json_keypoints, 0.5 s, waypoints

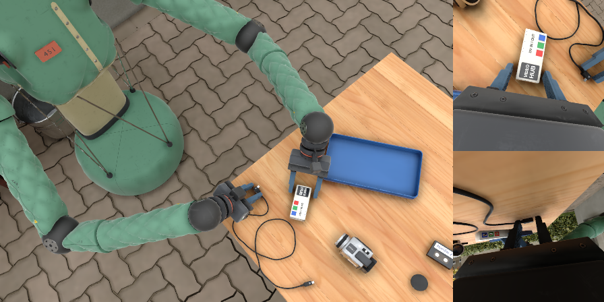R 818 77 16, 11 76 -64, -99 14 0, 29. L 929 174 18, 28 -56 -78, -89 -45 0, 62. Camera 1105 -159 1186, -34 22 -91, 73 67 -11
{"right": {"points": [804.6, -14.0, 92.4, 842.1, 73.9, 15.7, 793.6, 80.9, 15.8]}, "left": {"points": [894.8, 240.8, 112.1, 892.0, 155.2, 18.5, 965.1, 192.2, 18.4]}}

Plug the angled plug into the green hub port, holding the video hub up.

{"right": {"points": [805.0, -14.4, 91.8, 828.1, 75.4, 15.0, 808.3, 78.3, 15.0]}, "left": {"points": [895.1, 241.2, 112.2, 909.9, 164.5, 18.7, 947.4, 183.4, 18.6]}}
